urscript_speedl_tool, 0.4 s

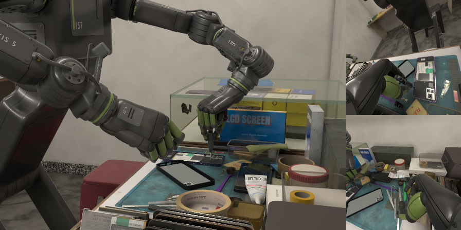R -31 214 700, 20 76 61, 95 0 -30, 16, tips 17 25 107, 17 69 108, 6 44 74, -10 40 66, -21 39 59. L 95 264 971, -6 100 6, 96 4 28, 1, tips 17 -34 124, 16 -56 126, 6 -45 62, -10 -44 55, -20 -38 54. Base. Camera 349, 0 21 98, 100 1 0

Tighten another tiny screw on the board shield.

speedl(in_tool([0.000, 0.000, 0.000, 0.00, 0.00, 0.00]), a=5) # right
rq_move(212) # right
set_thumb([0.000, 0.000, 0.000]) # right
set_index([0.000, 0.000, 0.000]) # right
set_middle([0.000, 0.000, 0.000]) # right
set_ring([0.000, 0.000, 0.000]) # right
set_little([0.000, 0.000, 0.000]) # right
speedl(in_tool([0.002, -0.003, 0.000, -0.05, 0.02, 0.76]), a=5) # left
rq_move(255) # left
set_thumb([0.000, 0.000, 0.000]) # left
set_index([0.000, 0.000, 0.000]) # left
set_middle([0.000, 0.000, 0.000]) # left
set_ring([0.000, 0.000, 0.000]) # left
set_little([0.000, 0.000, 0.000]) # left
set_base([0.000, 0.000, 0.000])
